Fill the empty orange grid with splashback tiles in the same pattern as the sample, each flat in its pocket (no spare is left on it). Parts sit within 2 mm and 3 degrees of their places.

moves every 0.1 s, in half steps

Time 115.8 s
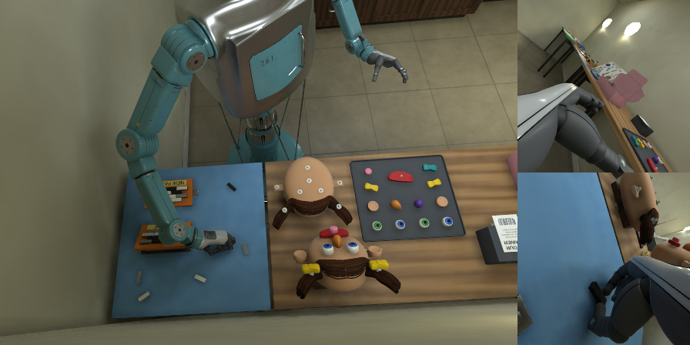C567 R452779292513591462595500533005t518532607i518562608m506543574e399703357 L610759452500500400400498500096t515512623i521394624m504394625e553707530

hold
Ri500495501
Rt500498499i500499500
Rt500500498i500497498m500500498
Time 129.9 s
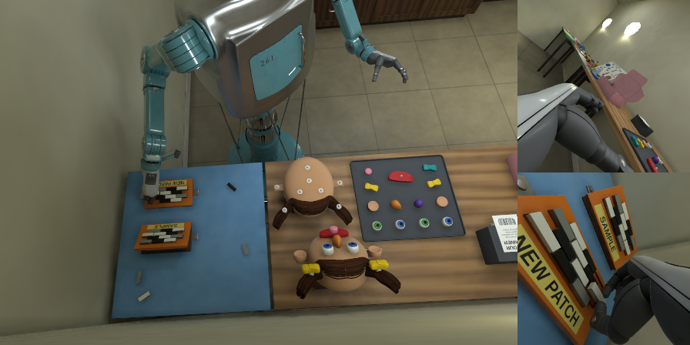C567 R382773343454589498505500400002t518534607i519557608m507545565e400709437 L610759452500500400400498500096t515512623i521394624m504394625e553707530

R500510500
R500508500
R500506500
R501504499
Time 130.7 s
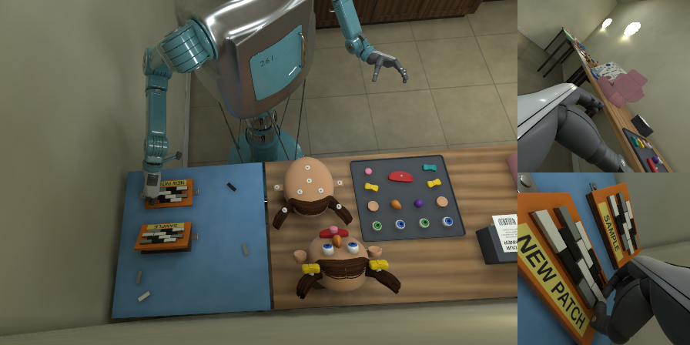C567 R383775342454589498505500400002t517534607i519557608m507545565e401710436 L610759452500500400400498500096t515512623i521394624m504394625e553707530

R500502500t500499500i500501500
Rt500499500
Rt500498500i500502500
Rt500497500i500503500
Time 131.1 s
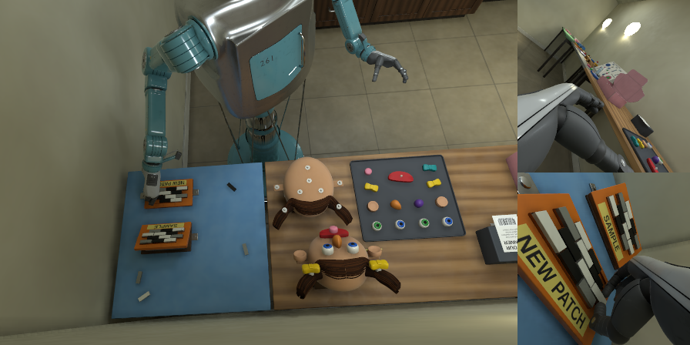C567 R383775343454589498505500400004t517532607i519558607m507545565e401709436 L610759452500500400400498500096t515512623i521394624m504394625e553707530

Rt500495500i499505500
Rt500498499i499505500m500499503
Rm500499505
Rt500501500m500500506
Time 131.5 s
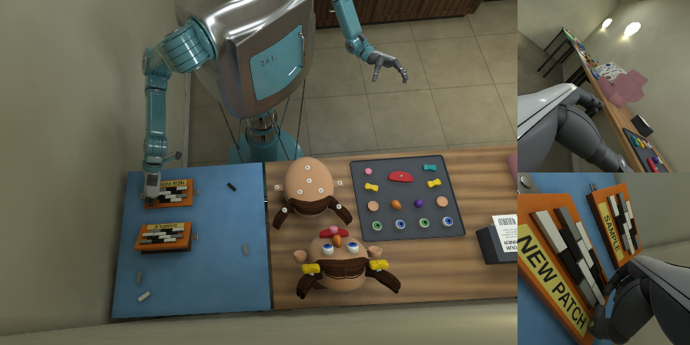C567 R383776342454589498505501400010t517529606i518563608m507544568e401710436 L610759452500500400400498500096t515512623i521394624m504394625e553707530

R500498500t500501500m500500505
R500492500
R501484499500498500500
R513476491503488500500m500500502
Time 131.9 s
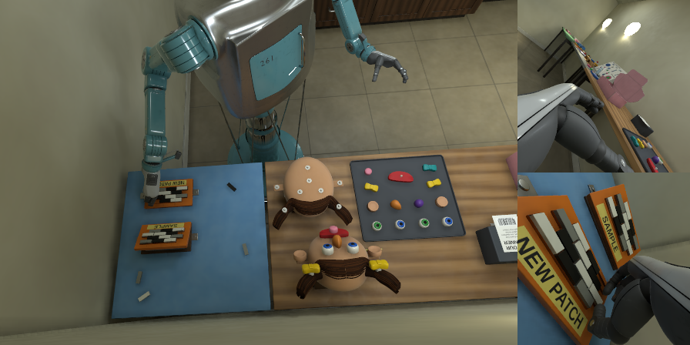C567 R383774342454589498505500400009t517529606i518564608m507544572e400709436 L610759451500500400400498500096t515512623i521394624m504394625e553707530

R527472482506476500500
R535474479507472502500
R537478478507476502500
R537478478506478500500
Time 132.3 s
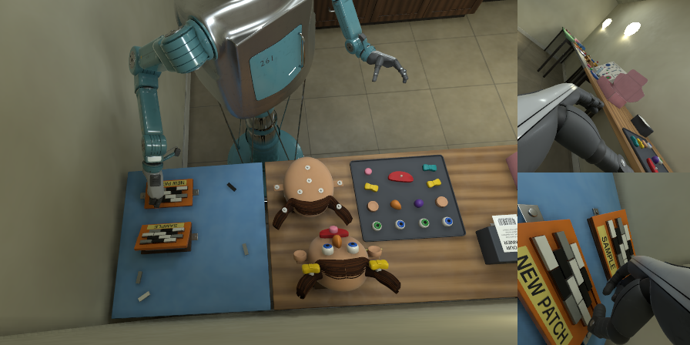C567 R389769338454589494522505403009t517530606i518564608m507544574e392704433 L610759451500500400400498500096t515512623i521394624m504394625e553707530

R537478478506478500500
R538482477506478500500
R538486477506478500500
R540486475504478499500
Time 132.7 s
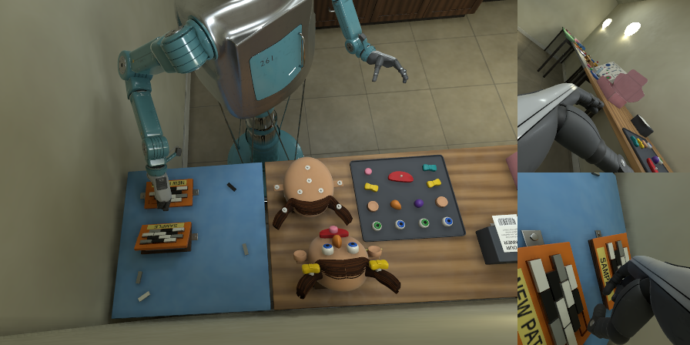C567 R397765333455589490538509408009t517530606i518564608m507544574e386701426 L610759451500500400400498500096t515512623i521394624m504394625e553707530

R540488475503478500500
R540490475504478502500
R540492475504478502500
R540494475503478500500
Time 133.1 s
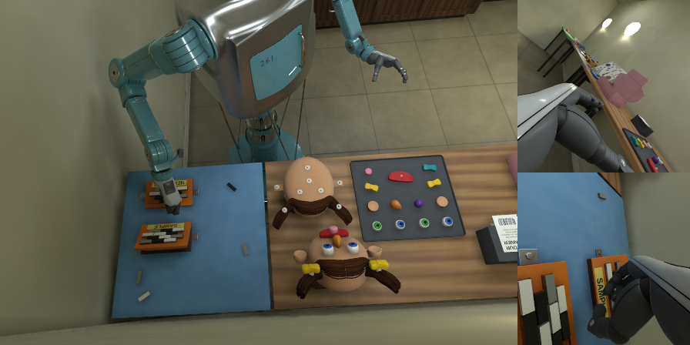C567 R406762328456589485552512415009t517530606i518564608m507544574e382700417 L610759452500500400400498500096t515512623i521394624m504394625e553707530

R540494475503478500500
R540496475503478500500
R541498474503478500500
R541500474500478500500
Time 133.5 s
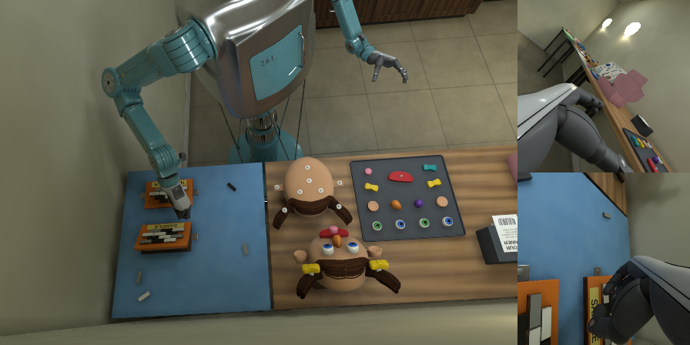C567 R414762323459589480565514425009t517530606i518564608m507544574e379699408 L610759452500500400400498500096t515512623i521394624m504394625e553707530

R541500474500478500500
R541500477501478499500
R540500475501476499500
R540502475501478499500
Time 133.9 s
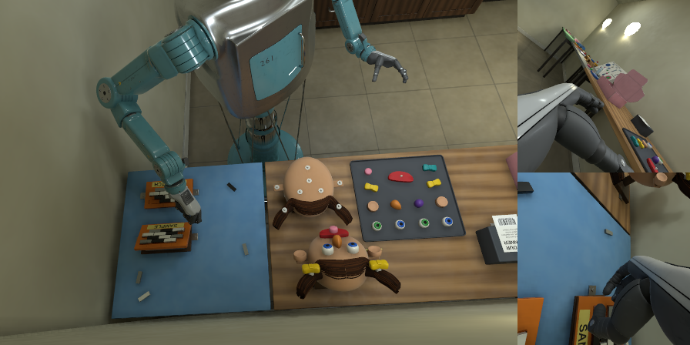C567 R423762317462589474576514437009t517530606i518564608m507544574e378698398 L610759452500500400400498500096t515512623i521394624m504394625e553707530

R541504477501478499500
R540506475500478500500
R541506474499478499500
R542506475500478497500
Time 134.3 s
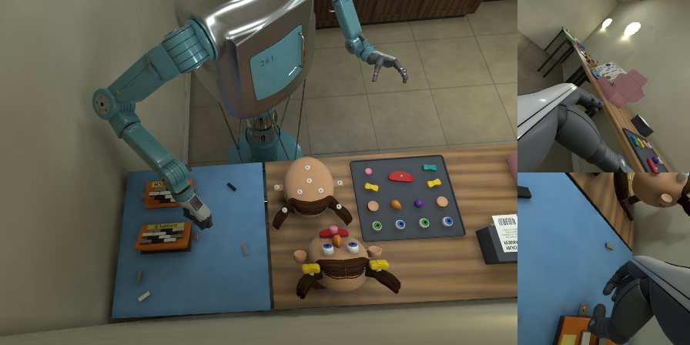C567 R432763312467589469585514449009t517530606i518564608m507544574e378697387 L610759451500500400400498500096t515512623i521394624m504394625e553707530

R541506477500478497500
R540506475500478497500
R540508475500478497500
R540508475500478497500
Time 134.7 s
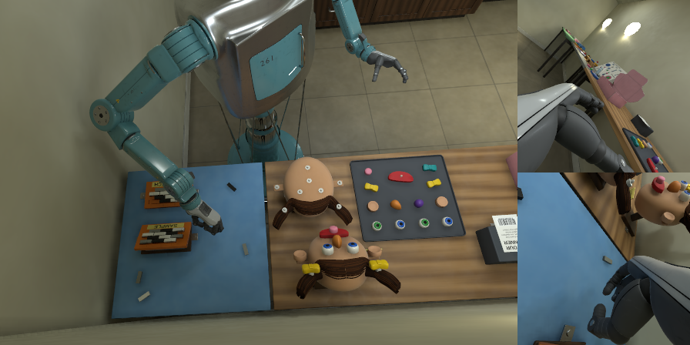C567 R440764306474590464592512464009t517530606i518564608m507544574e380694376 L610759452500500400400498500096t515512623i521394624m504394625e553707530

R540510475500478497500
R541510477499478496500
R539510478500478494500
R538510477502480496500
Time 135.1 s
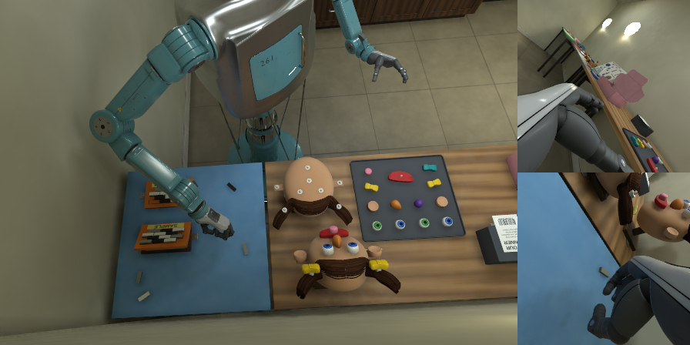C567 R449766301482590461597510479009t517530606i518564608m507544574e384692366 L610759451500500400400498500096t515512623i521394624m504394625e553707530

R538510477500480497500
R540512475499478496500
R538512477500478494500
R538512477502480496500
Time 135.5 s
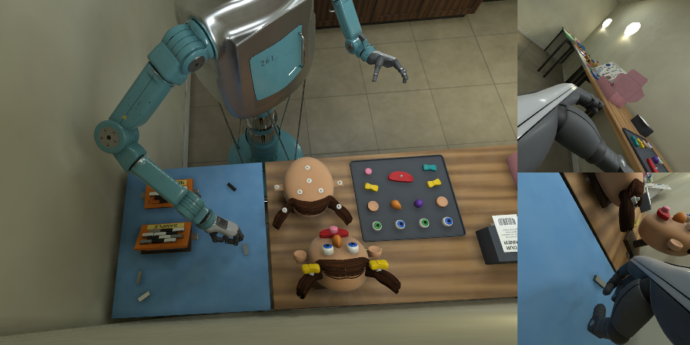C567 R458769296491591459600507494009t517530606i518564608m507544574e389692357 L610759451500500400400498500096t515512623i521394624m504394625e553707530

R538512477502480496500
R537512478500478494500
R534512481500478494500
R531512483502478496500
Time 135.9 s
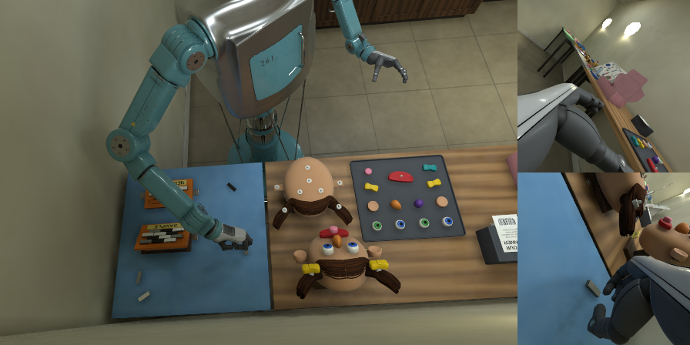C567 R465772291500591459600504509009t517530606i518564608m507544574e397697353 L610759451500501400400498500096t515512623i521394624m504394625e553707530

R532510482502478496500
R529510482500478494500
R526510484500478494500
R516506491500484497500
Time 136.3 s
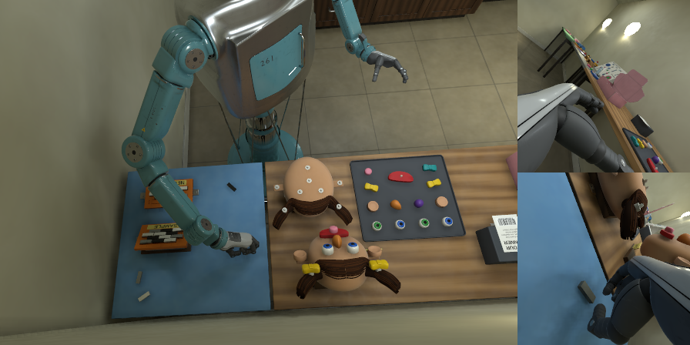C567 R472774288510591460597500525009t517530606i518564608m507544574e405703351 L610759451500501400400498500096t515512623i521394624m504394625e553707530

hold
hold
R500500500
hold
R499506501
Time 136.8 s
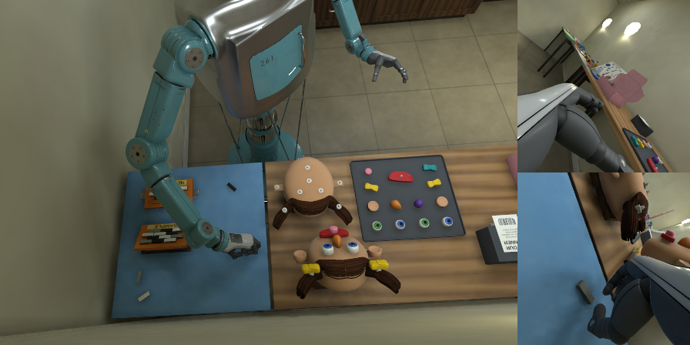C567 R473774288511591461596500528009t517530606i518564608m507544574e407703351 L610759452500500400400498500096t515512623i521394624m504394625e553707530

R500516506500498500500
R498522507
R500522506
R499518501
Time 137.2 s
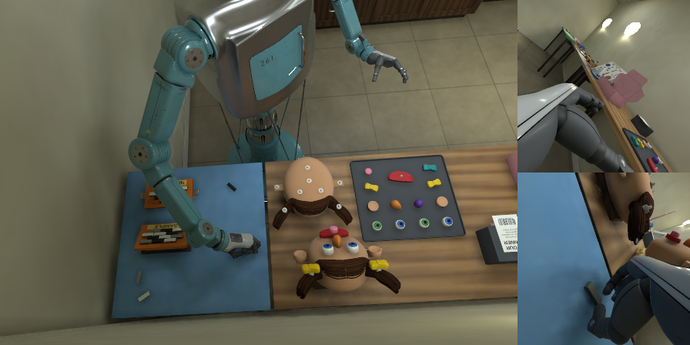C567 R473778289512591461596500528009t517530606i518564608m507544574e408705352 L610759451500500400400498500096t515512623i521394624m504394625e553707530

R500512500
R500506500
hold
Rt500503500i500498500
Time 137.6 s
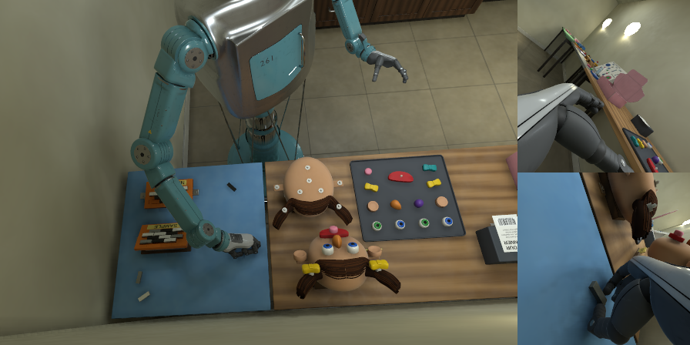C567 R473779289512591461596500528009t517530606i518564607m507544574e409706352 L610759452500500400400498500096t515512623i521394624m504394625e553707530

R500502500t500505500i500496500
Ri500496500
Ri500496501
Rt500502500i500496501
Rt500501500i500498501
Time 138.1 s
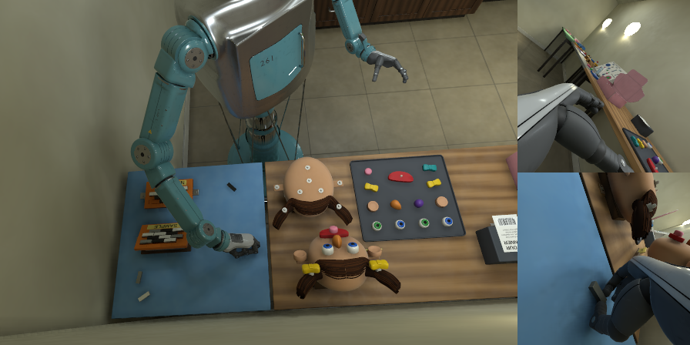C567 R473779289512591461596500528002t517534607i518559608m507544574e409706352 L610759452500500400400498500096t515512623i521394624m504394625e553707530

Rt500500499i500499499
Rt501502497i501497497m500500497
Rt501505497i501495497
R500494500t501504498i501496498m500500497
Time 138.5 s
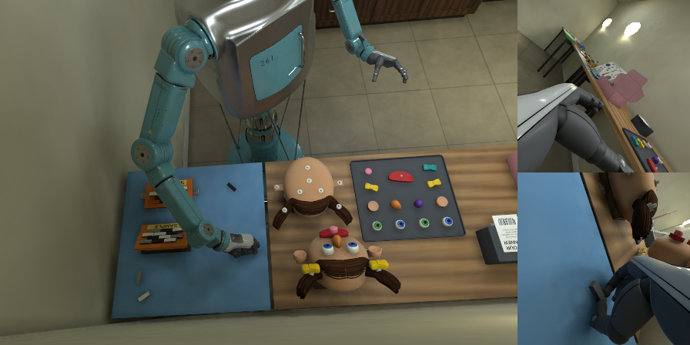C567 R473779289512591461596500528002t518534605i519558607m507544571e409706352 L610759451500500400400498500096t515512623i521394624m504394625e553707530

R499486501500502500500m500500497
R488480505500510500500t500502500i500498500m500500497
R474476513500520500500m500500497
R458466519499530501500i500497499m500500497
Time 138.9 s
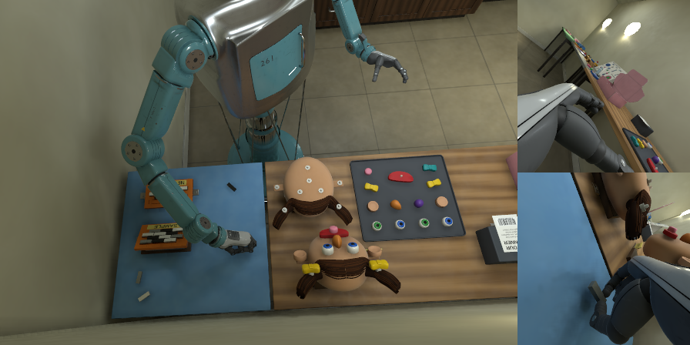C567 R469775290507591460598500519002t518534606i518558607m507544568e403703353 L610759451500500400400498500096t515512623i521394624m504394625e553707530

R448460525499536501500t500503499m500500497
R442462531500538500500i501496499
R440466532499536499500t500504498m500501498
R440470535500536497500t500505498i501495498m500501498
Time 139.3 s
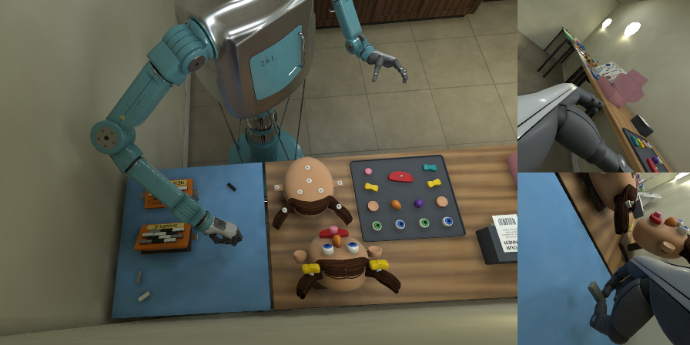C567 R456767296496591458600501493002t518534606i519558608m507545565e388688356 L610759451500500400400498500096t515512623i521394624m504394625e553707530

R441474536501536499500
R437480535500538500500t501506497i501494496m500500499
R430484533500538500500t501507497i501493496
R427486533499538501500m500500499
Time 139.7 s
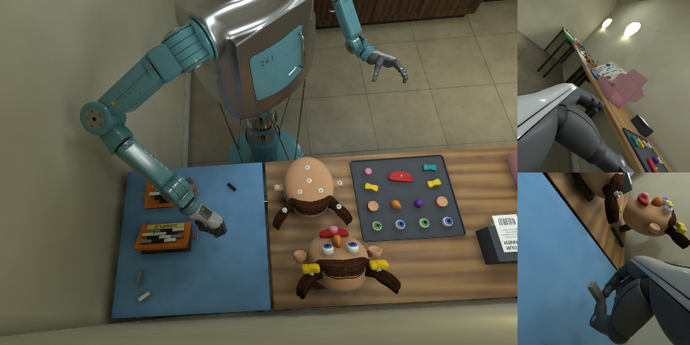C567 R442763304486591461594500467002t518534606i518558608m507545563e379687371 L610759452500500400400498500096t515512623i521394624m504394625e553707530

R427488533500538503500
R429492534500540503500
R430494536499538501500
R432498534499538501500
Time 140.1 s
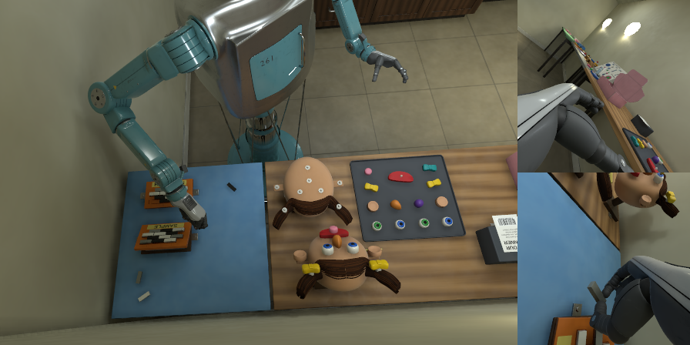C567 R427761311475591465582500442002t518534606i518558608m507545563e376694392 L610759452500501400400498500096t515512623i521394624m504394625e553707530

R432500534500538500500
R432504534500536500500t500506497i501494497
R432506534500536503500t500504498i501496498
R433510536500536503500t500503499i501497499m500500501
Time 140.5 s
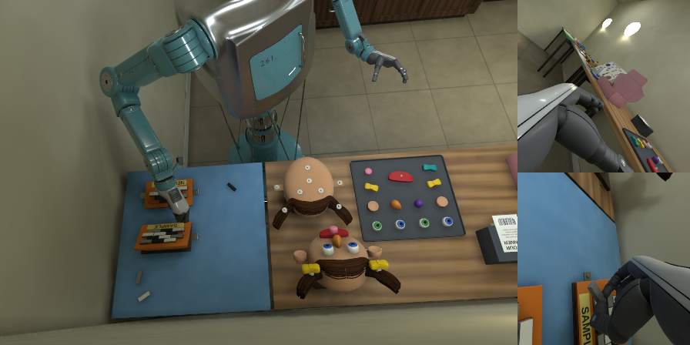C567 R412762319467590473563501423002t518534606i519558608m507545563e379698409 L610759452500501400400498500096t515512623i521394624m504394625e553707530

R434512535499538501500
R434514535499538501500i500497498m500500502
R434516535500536500500
R434520535500536500500
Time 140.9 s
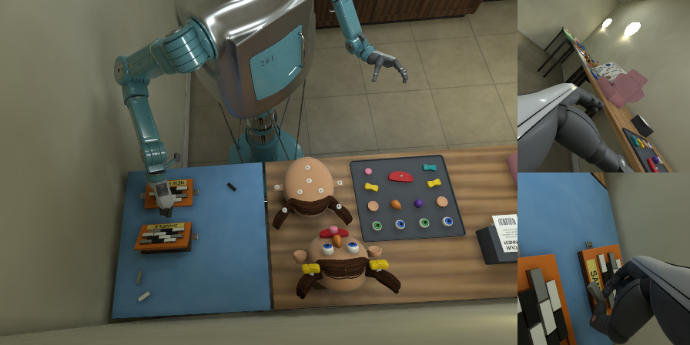C567 R398765327461590483540500409002t518534606i518558608m507545565e385702422 L610759452500501400400498500096t515512623i521394624m504394625e553707530

R436524533499538501500
R443526529499538501500
R449526527500536503500
R458522522501530501500
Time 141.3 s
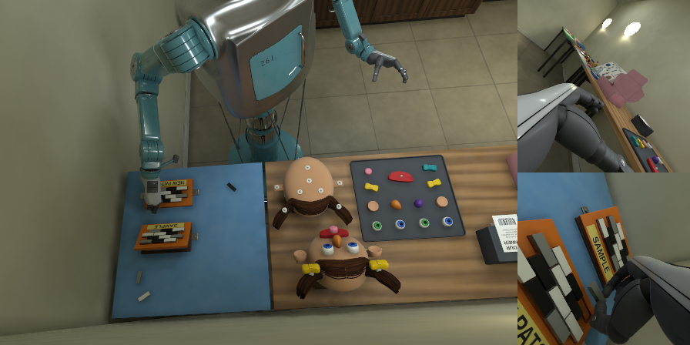C567 R386770333457590494515500401002t518534606i518558608m507545565e393708429 L610759452500501400400498500096t515512623i521394624m504394625e553707530

R465520518500524500500
R481514509499514501500
R493508504
hold
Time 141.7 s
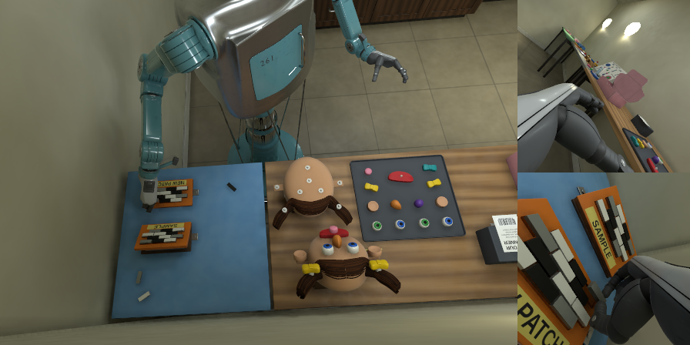C567 R383773335456590497506500400002t518534606i518558608m507545565e398711430 L610759452500500400400498500096t515512623i521394624m504394625e553707530

hold
R499504499503498500500
R497508500506498500500
R499512501504498502500
R500510500
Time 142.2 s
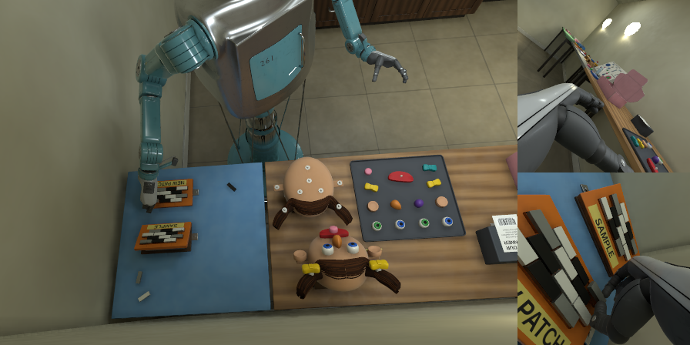C567 R382774335456590499507502400002t518534606i518558608m507545565e397710429 L610759451500500400400498500096t515512623i521394624m504394625e553707530

R503508500
R501506499
R501504501
R501502501
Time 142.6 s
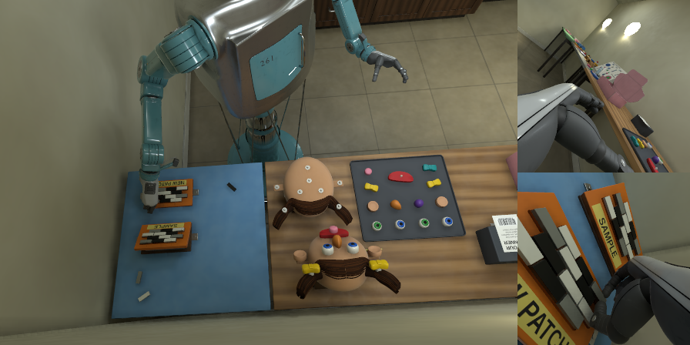C567 R382775335455590499508502400002t518534606i518558608m507545565e397711429 L610759451500500400400498500096t515512623i521394624m504394625e553707530

hold
R500502500500500497500t500502499
Rt500501500i500499500
Rt500499500i500501500
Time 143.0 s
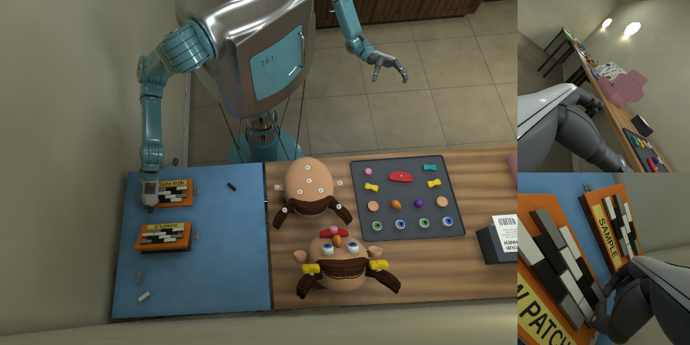C567 R383775335457590499508502400002t518534607i518558607m507545565e397711429 L610759452500500400400498500096t515512623i521394624m504394625e553707530

Rt500499500i500502500
Rt500498500i500503500
Rt500497501i499503500
Rt500495500i499503500
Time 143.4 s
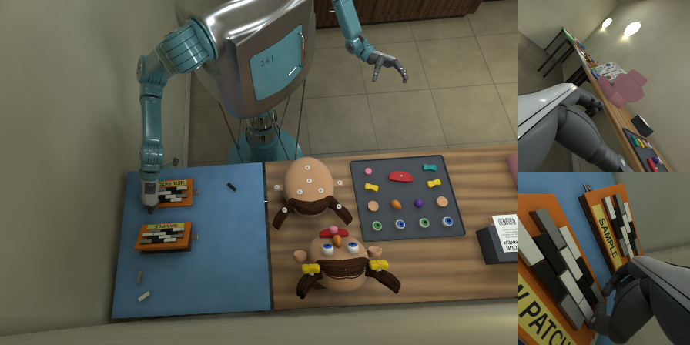C567 R383775335457590499508502400005t518532606i518561607m507545565e397711429 L610759451500500400400498500096t515512623i521394624m504394625e553707530

Rt500495500
hold
R500502500t501497501i500501500
R500500500t501497501
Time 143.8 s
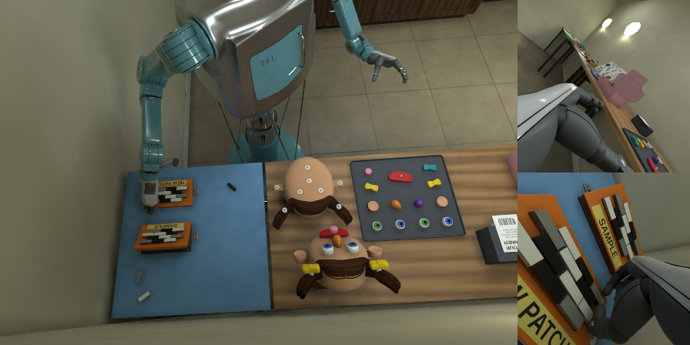C567 R383775335457590499508502400010t517529606i518563607m507545565e397711429 L610759452500500400400498500096t515512623i521394624m504394625e553707530

R500494500
R498486504t501498501
R494474511t500500501i500501500m500500501
R487464522t499499500i499505500m500499505
